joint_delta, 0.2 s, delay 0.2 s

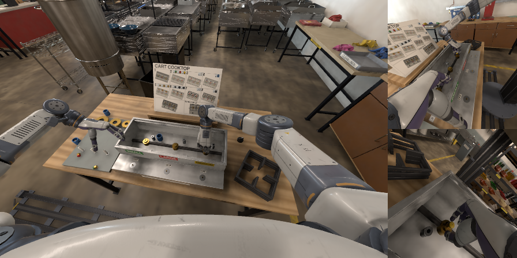R joints 66 9 -96 50 105 -93 -137, 500 -74 863, 1 1 -100, -100 7 -1, 14, tips 15 26 124, 15 67 125, 6 44 74, -10 40 66, -21 39 59. L joints 38 67 -43 77 119 -87 -52, 442 391 1012, -44 -23 -87, -47 88 0, 96, tips 15 12 123, 21 -106 124, 4 -106 125, -13 -107 122, -28 -104 102. Torso joints 821. Base. Head 0 52. Camera 125 0 1525, 62 0 -79, 0 -100 0

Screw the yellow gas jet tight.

R528432413507394430240493t500505500i500495500m500500500l500500500 L500500500500500501500500 B500500500
